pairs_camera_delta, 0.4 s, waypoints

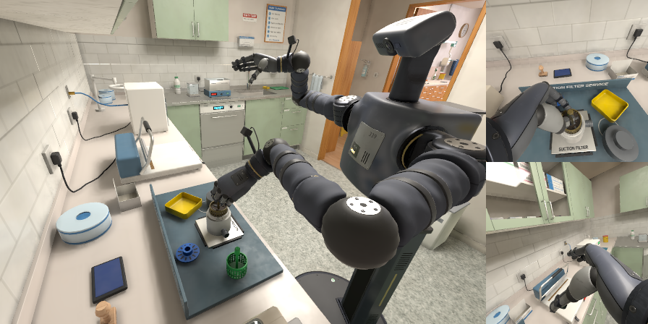R 0 -349 862, -81 58 -8, -55 -72 42, 96, tips 15 -12 123, 21 106 124, 4 106 125, -13 107 122, -28 104 102. L -72 101 668, -39 56 73, 74 -28 61, 1, tips 15 -34 124, 17 -57 126, 7 -44 69, -10 -40 61, -21 -39 56. Camera 550, 4 -89 -46

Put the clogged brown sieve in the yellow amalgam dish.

R: position x=+0 y=+0 z=+0 rotation rx=+0.0 ry=+0.1 rz=+0.0 | L: position x=-9 y=-38 z=-12 rotation rx=-0.1 ry=+0.3 rz=+0.1 grip=-1 thumb thumb_x=+2 thumb_y=-16 thumb_z=-6 index index_x=+2 index_y=+16 index_z=-6 middle middle_x=+0 middle_y=+0 middle_z=-3 ring ring_x=+0 ring_y=+0 ring_z=-3 little little_x=+0 little_y=-1 little_z=-2
